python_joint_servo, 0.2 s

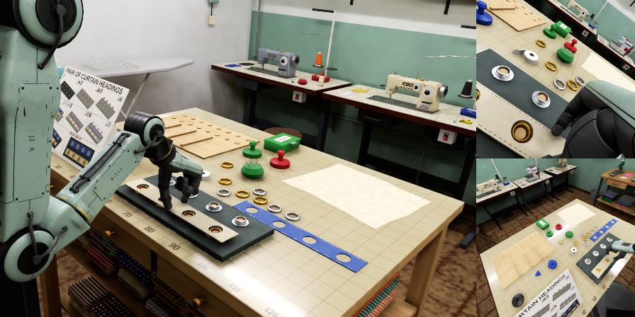R joints -69 -16 138 -3 -85 10, 200 340 56, -5 3 -100, 51 86 0, 21, tips 19 29 149, 20 82 151, 8 54 75, -13 52 68. Torso joints 704. Base. Camera 540 -622 595, -18 91 -37, 97 22 7
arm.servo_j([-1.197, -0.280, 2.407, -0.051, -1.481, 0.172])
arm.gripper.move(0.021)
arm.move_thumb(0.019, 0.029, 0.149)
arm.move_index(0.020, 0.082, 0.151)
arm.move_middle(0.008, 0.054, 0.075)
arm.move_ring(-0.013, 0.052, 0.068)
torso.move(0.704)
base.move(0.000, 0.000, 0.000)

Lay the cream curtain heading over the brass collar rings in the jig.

arm.servo_j([-1.197, -0.286, 2.395, -0.052, -1.463, 0.173])
arm.gripper.move(0.006)
arm.move_thumb(0.022, 0.059, 0.140)
arm.move_index(0.024, 0.053, 0.142)
